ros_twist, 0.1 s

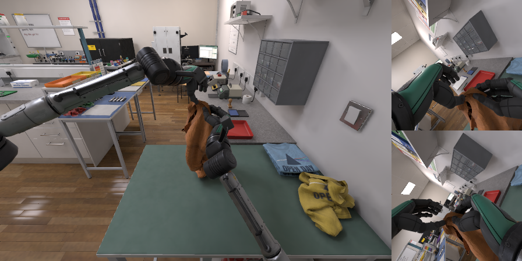R 598 -35 1227, 81 57 17, 57 -82 1, 0, tips 17 45 122, 21 59 126, 5 57 125, -12 52 122, -27 55 109. L 627 -14 1270, 43 -25 -87, -75 44 -50, 41, tips 15 -19 124, 21 -75 125, 4 -75 125, -12 -75 121, -28 -77 109. Base. Head 0 30. Camera 102 0 1448, 85 0 -52, 0 -100 0

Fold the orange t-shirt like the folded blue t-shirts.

right_twist: {linear: {x: 0.000, y: 0.000, z: 0.000}, angular: {x: 0.00, y: 0.00, z: 0.00}}
right_gripper: {position: 0.000}
right_thumb: {thumb_x: 0.000, thumb_y: 0.000, thumb_z: 0.000}
right_index: {index_x: 0.000, index_y: 0.000, index_z: 0.000}
right_middle: {middle_x: 0.000, middle_y: 0.000, middle_z: 0.000}
right_ring: {ring_x: 0.000, ring_y: 0.000, ring_z: 0.000}
right_little: {little_x: 0.000, little_y: 0.000, little_z: 0.000}
left_twist: {linear: {x: -0.017, y: 0.024, z: 0.035}, angular: {x: 0.00, y: 0.00, z: 0.00}}
left_gripper: {position: 0.041}
left_thumb: {thumb_x: 0.000, thumb_y: 0.012, thumb_z: 0.000}
left_index: {index_x: 0.000, index_y: 0.000, index_z: 0.000}
left_middle: {middle_x: 0.000, middle_y: 0.000, middle_z: 0.000}
left_ring: {ring_x: 0.003, ring_y: -0.017, ring_z: -0.002}
left_little: {little_x: 0.000, little_y: -0.015, little_z: 0.000}
cmd_vel: {linear: {x: 0.000, y: 0.000}, angular: {z: 0.00}}
head: {pan: 0.00, tilt: 0.00}
